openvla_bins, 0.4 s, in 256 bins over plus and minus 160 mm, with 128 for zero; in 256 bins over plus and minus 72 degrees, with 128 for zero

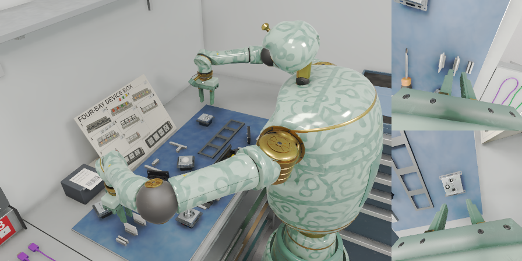R 54 -142 1598, 8 82 57, -85 -25 47, 44. L -222 273 1077, 8 82 57, -51 52 -68, 18. Base. Camera 904, -8 -82 -56

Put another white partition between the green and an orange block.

128 128 128 128 128 128 101 131 152 146 128 129 128 41 128 128 128
